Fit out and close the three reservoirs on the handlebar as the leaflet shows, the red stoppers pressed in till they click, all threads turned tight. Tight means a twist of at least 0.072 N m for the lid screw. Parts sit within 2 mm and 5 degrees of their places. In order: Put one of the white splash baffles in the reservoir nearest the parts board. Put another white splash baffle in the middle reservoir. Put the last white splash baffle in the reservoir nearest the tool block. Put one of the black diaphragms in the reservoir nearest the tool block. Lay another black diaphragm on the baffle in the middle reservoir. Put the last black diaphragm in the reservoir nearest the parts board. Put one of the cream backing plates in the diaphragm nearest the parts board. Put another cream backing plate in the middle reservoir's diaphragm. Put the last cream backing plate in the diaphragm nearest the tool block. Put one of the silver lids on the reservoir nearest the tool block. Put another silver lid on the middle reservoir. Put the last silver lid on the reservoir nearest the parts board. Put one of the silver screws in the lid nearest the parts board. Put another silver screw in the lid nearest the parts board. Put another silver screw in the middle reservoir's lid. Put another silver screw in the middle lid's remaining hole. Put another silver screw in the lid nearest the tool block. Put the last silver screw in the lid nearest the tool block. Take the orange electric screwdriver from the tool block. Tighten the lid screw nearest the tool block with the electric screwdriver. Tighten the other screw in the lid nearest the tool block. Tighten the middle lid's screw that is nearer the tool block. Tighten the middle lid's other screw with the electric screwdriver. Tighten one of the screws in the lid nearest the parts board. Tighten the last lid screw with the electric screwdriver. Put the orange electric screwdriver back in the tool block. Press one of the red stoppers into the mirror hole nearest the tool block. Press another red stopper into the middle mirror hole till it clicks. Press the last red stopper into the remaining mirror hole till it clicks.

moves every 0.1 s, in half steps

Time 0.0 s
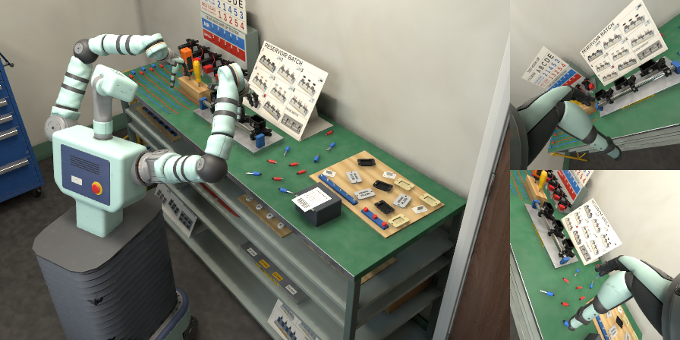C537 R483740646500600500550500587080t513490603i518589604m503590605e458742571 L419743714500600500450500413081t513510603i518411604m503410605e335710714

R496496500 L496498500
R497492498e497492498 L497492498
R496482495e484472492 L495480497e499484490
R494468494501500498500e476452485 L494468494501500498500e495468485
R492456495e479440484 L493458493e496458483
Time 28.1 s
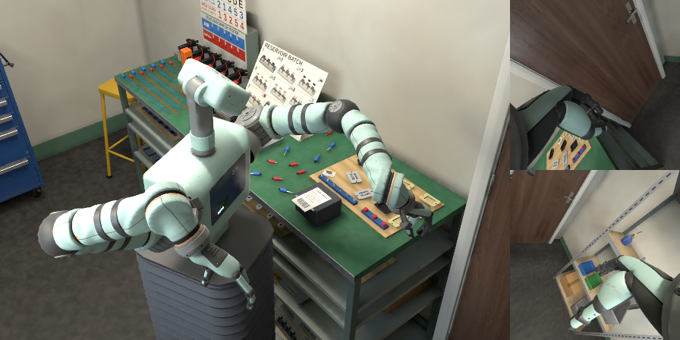C537 R481695413500600500588500452080t513490603i518589604m503590605e398684444 L592742496500600500409500459014t513474604i520447605m505447605e551693559

E567494
hold
hold
hold
hold
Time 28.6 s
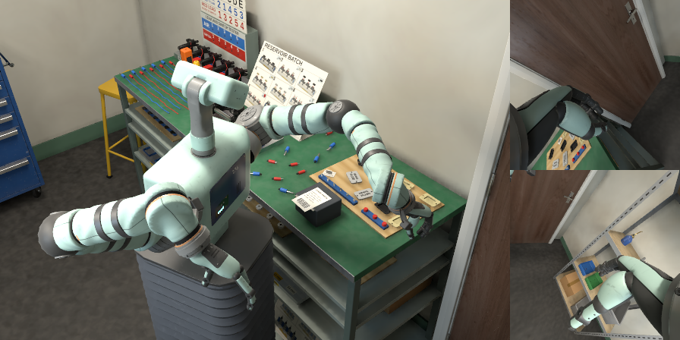C537 R481695413500600500588500452080t513490603i518589604m503590605e398684444 L592742496500600500409500459014t513474604i520447605m505447605e551693559

hold
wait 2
L498500504
L495508503501502504500
L492522506500508510500e515522504
L487536506500512517500e525540512
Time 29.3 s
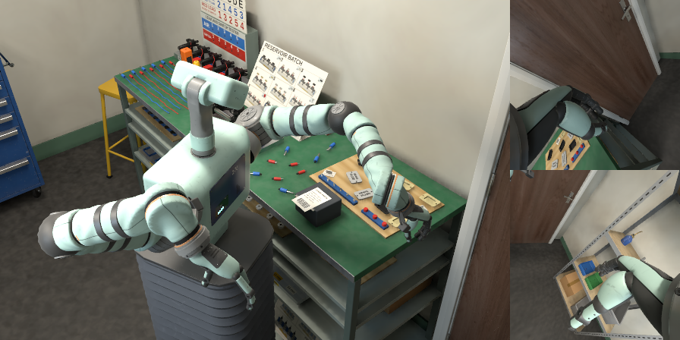C537 R481695413500600500588500452080t513490603i518589604m503590605e398685444 L591745496497600500408497462014t513474604i520447605m505447605e553695560

L484548509499516523500e531552517
L482554512496518527500e535560527
L481556518493520529500e537570533
L485554525492522530500e537586543
L495550535486522529500e535598558
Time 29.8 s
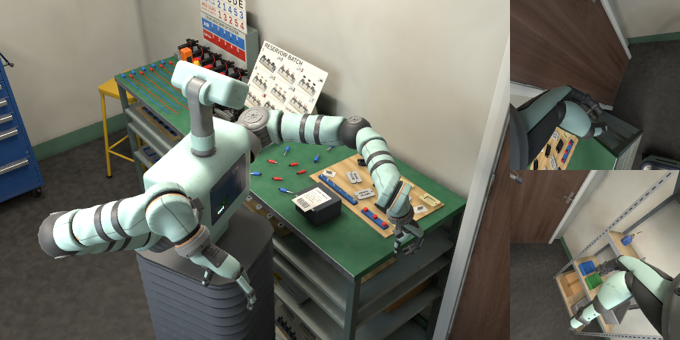C537 R481695413500600500588500453080t513490603i518589604m503590605e398684444 L586762500469595499406470482014t513474604i520447605m505447605e562713569

L509546552482518527500e530606569
L524538571479514522500e521608580
L541532591477508516500e509610591
L555528615477502509500e496608600
L564528643481494501500e482602607
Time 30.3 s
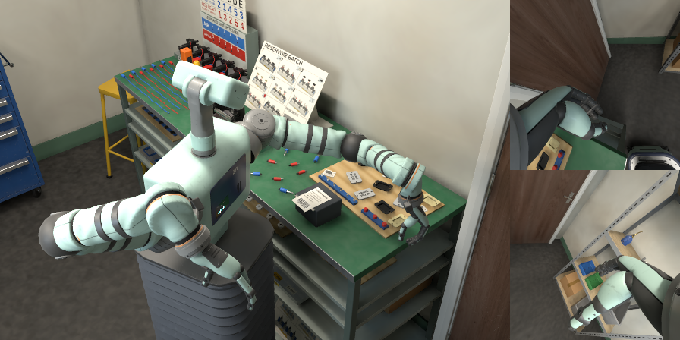C537 R481695413500600500588500453080t513490603i518589604m503590605e398685444 L596771523456588483411455498014t513474604i520447605m505447605e567743593

L569526671487488495500e467592615
L567524697492482488500e455580618
L556520719501474484500e443566619
L539514733511468480500e435550617
L520504734518466480500e431534611
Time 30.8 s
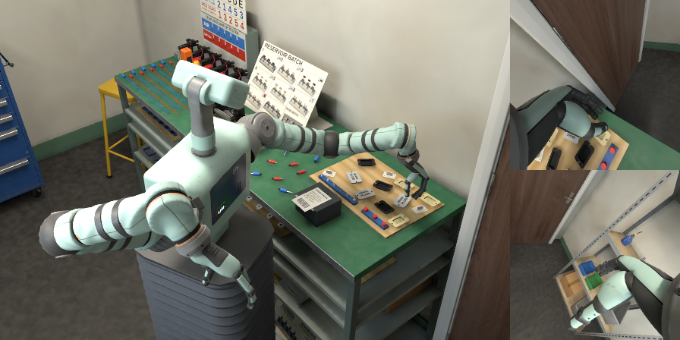C537 R481695414500600500588500453080t513490603i518589604m503590605e398685444 L612777581474593473408467477014t513474604i520447605m505447605e553763627

L503492724521466481500e428516600
L488480705525468483500e431502591
L477470681527470484500e437492577
L472464653526474485500e445486565
L473458623525480487500
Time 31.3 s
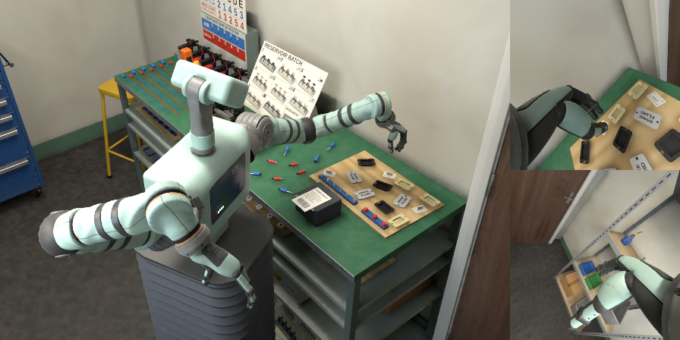C537 R481695414500600500588500453080t513490603i518589604m503590605e398685444 L608771632495599490415490448014t513474604i520447605m505447605e534764651

L475462595520484491500
L479470565515488494500
L486480539512492496500
L492490517
L498494504
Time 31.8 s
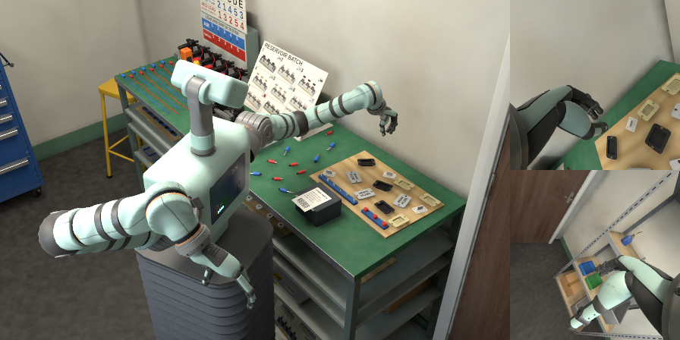C537 R481695414500600500588500452080t513490603i518589604m503590605e398685444 L604765646500600500419500441014t513474604i520447605m505447605e528761657

hold
hold
hold
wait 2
L498496497
hold
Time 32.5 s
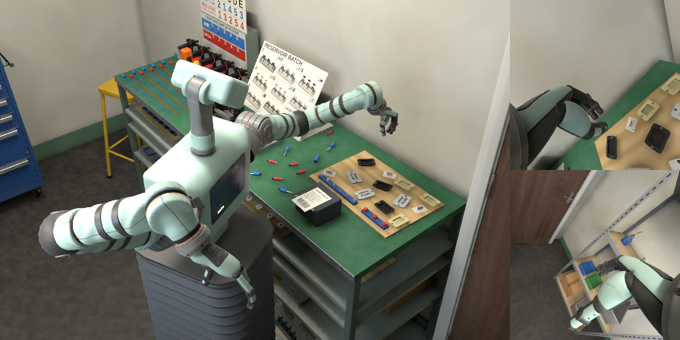C537 R481695414500600500588500452080t513490603i518589604m503590605e398685444 L604765645500600500419500441014t513474604i520447605m505447605e528761657

L498496497
hold
hold
L482508505499496498500
L462522512499490498500
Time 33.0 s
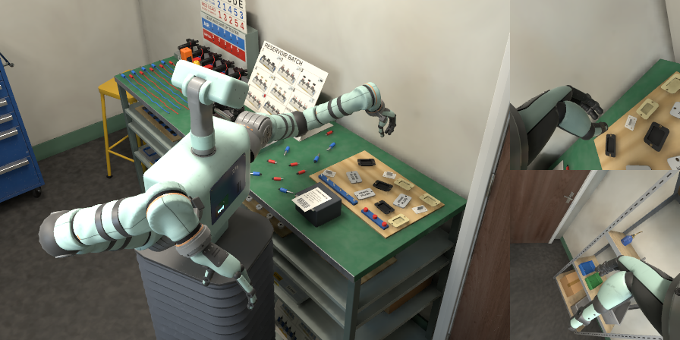C537 R481695414500600500588500452080t513490603i518589604m503590605e398685444 L602767646500600500421500439014t513474604i520447605m505447605e527761658

L442536518500484500500
L425546522500480500500
L418552525501476502500e424536513
L416554526499476503500e420538507
L415554525498476501500e416536502
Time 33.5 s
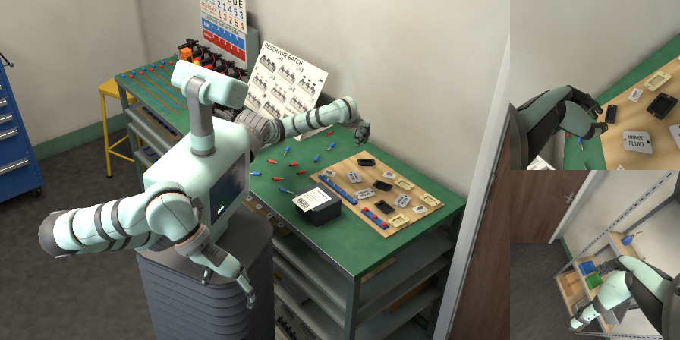C537 R481695414500600500588500452080t513490603i518589604m503590605e398685444 L581781652501600500434500425014t513474604i520447605m505447605e508771661

L415554525500476500500e413532497
L416558526501476502500e411530491
L419560524499476503500
L429564520499476503500
L444564517501478502500
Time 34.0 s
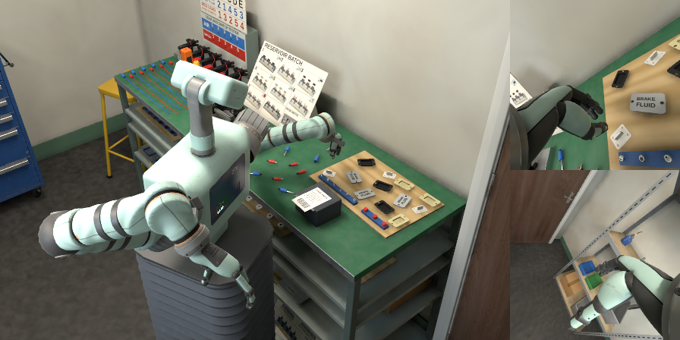C537 R481695414500600500588500452080t513490603i518589604m503590605e398685444 L560798658501600500453500412014t513474604i520447605m505447605e483779658

L466554511500484500500
L486540505500490500500
L496522501
hold
hold
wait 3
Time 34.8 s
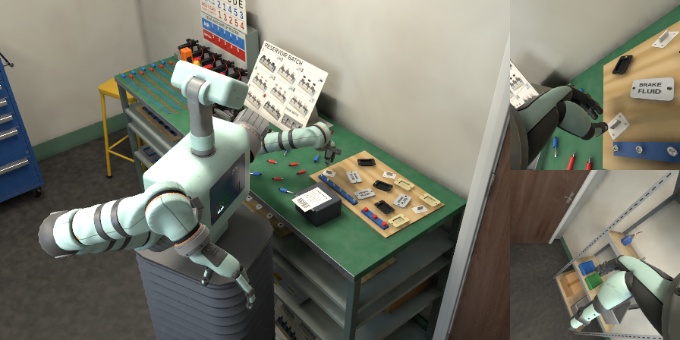C537 R481695414500600500588500452080t513490603i518589604m503590605e398685444 L557805659501600500459500409014t513474604i520447605m505447605e477781655

L503498501
hold
hold
hold
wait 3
L501516497
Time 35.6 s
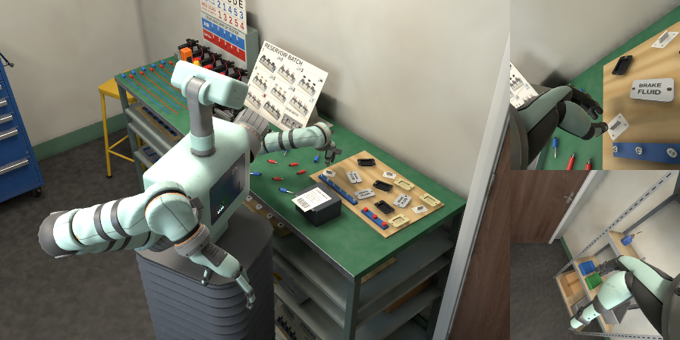C537 R481695414500600500588500452080t513490603i518589604m503590605e398685444 L557805659501600500458500409014t513474604i520447605m505447605e477781655

L502534496499500503500
L502536496
L502528499e496496501
L500518500e495494503
hold
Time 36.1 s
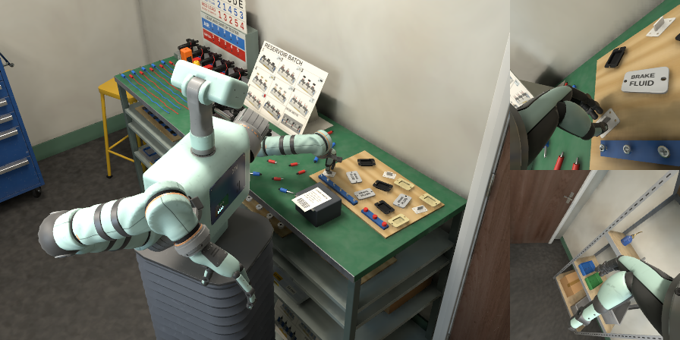C537 R481695414500600500588500453080t513490603i518589604m503590605e398685444 L558813658499600500459500409014t513474604i520447605m505447605e476781655

L498500501
Lt500498500i500502500m500503500
L500498500t500496500i500504500m500505500
Li500504500m500505500
Lt500496500i500504500m500505500
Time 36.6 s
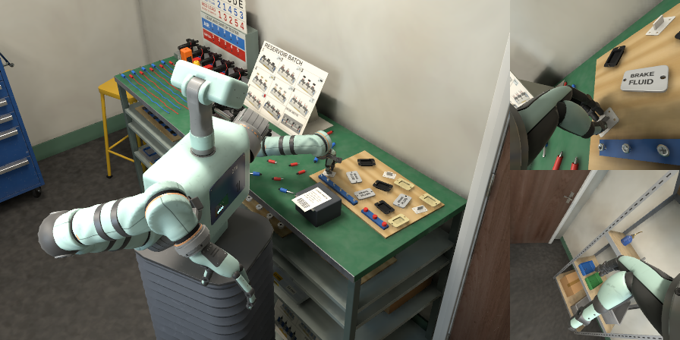C537 R481695414500600500588500452080t513490603i518589604m503590605e398685444 L558814658500600500458499409008t513471604i520450605m505451605e476781655

Lt500497500i500504500m500505500
Lt500497500i500505500m500505500
Lt500497500i500505500m500504500
Lt500499500i500501500m500501499
hold
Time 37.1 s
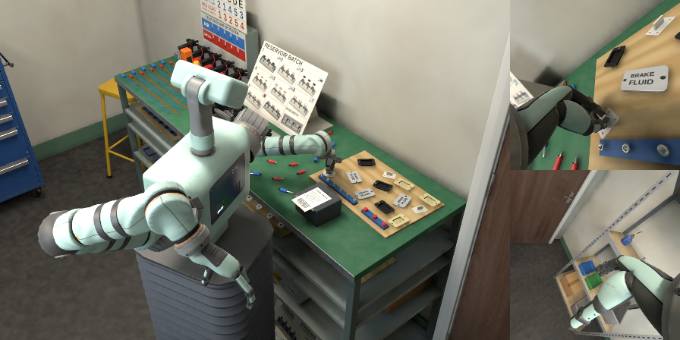C537 R481695414500600500588500452080t513490603i518589604m503590605e398685444 L558814658500600500458499409002t513470605i520455606m505456606e476781655

L500494500i500499499
L500488500
L500478500
L500468500
L500462500
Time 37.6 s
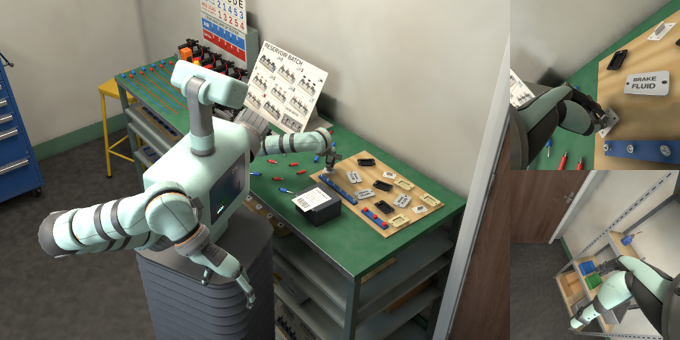C537 R481695414500600500588500452080t513490603i518589604m503590605e398685444 L558809658500600499458499409003t513469605i520453605m506455605e477781655

L500464500
L500472500
L500482500
L501490502
hold
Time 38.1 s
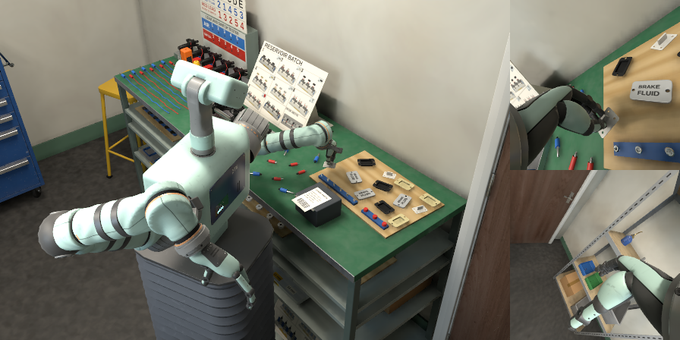C537 R481695414500600500588500452080t513490603i518589604m503590605e398685444 L558803658500600500458499409003t513469605i520453605m506455605e479782654

L500498500
hold
L500494500
L497476502500502500500
L491456508500506500500e497484514
L479438522500510500500
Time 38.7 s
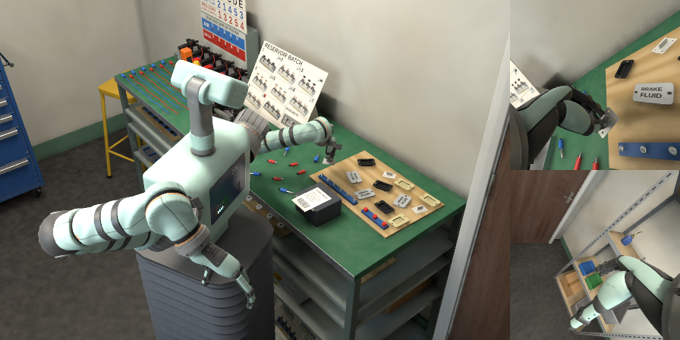C537 R481695414500600500588500452080t513490603i518589604m503590605e398685444 L557799659500600499457499410003t513469605i520453605m506455605e479781656

L466426535500514500500
L454428549500516500500
L443434559500516500500
L438442565502516499500e436476498
L436450566503516501500e440488488
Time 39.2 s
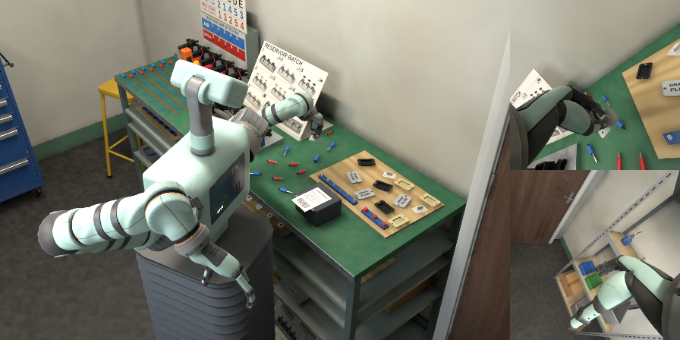C537 R481695414500600500588500452080t513490603i518589604m503590605e398685444 L544780673500600500444500417003t513469605i520453605m506455605e465771660

L434458567501514502500e444494483
L432464571500514500500e452494480
L432474574500516500500e458500478
L430482575501516502500e469502480
L428490576503514501500e474504479
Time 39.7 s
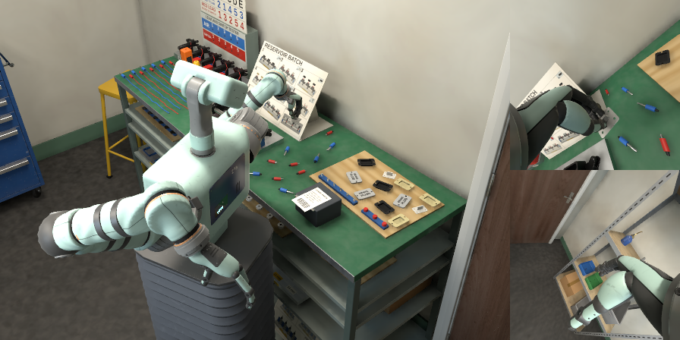C537 R481695414500600500588500452080t513490603i518589604m503590605e398685444 L524772693500600499432500427003t513469605i520453605m506455605e452770655

L427498574503514501500e483506482
L429506573501516502500e492506488
L432512574501516502500e497504495
L432520574501516502500e502502499
L432528571501514502500e507502503
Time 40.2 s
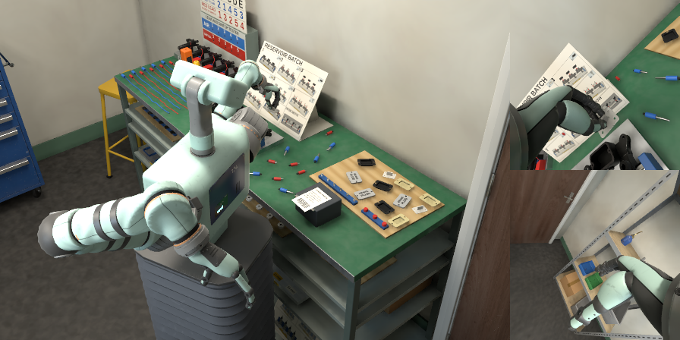C537 R480695414500600500588500453080t513490603i518589604m503590605e398685444 L504775713501600499421500438003t513469605i520453605m506455605e450771652

L439532566503514501500e510500508
L448536558503514501500e513498513
L464534539502510503500e513502508
L481528522502506503500
L494514509
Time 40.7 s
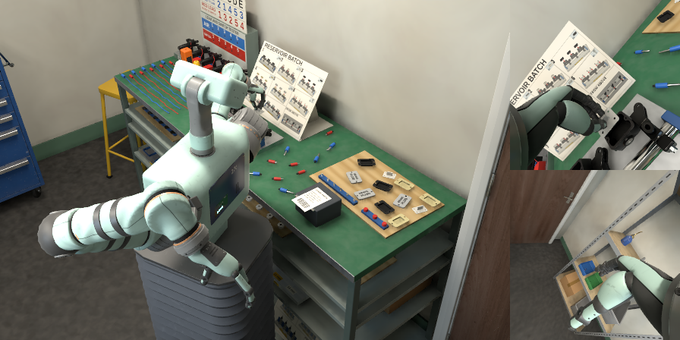C537 R480695414500600500588500452080t513490603i518589604m503590605e398685444 L491784727501600500415501447003t513469605i520453605m506455605e453771654

hold
hold
hold
hold
hold
L503498498
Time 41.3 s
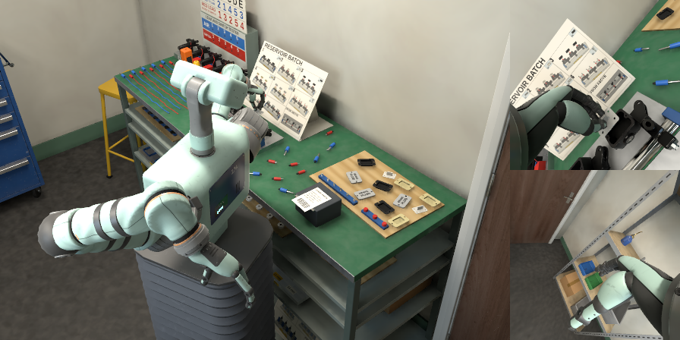C537 R480695414500600500588500452080t513490603i518589604m503590605e398685444 L491785727500600500415500447003t513469605i520453605m506455605e453771654

hold
hold
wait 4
L501512497498500501500
L499526496497500502500
L499530496
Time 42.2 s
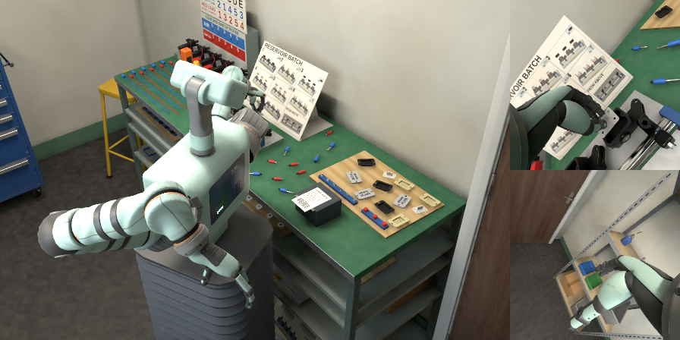C537 R480695414500600500588500452080t513490603i518589604m503590605e398685444 L491788726499600499415499447003t513469605i520453605m506455605e453773653

L501530497499500503500
L501524497
L502518499
L502514499
L502510499e509510496
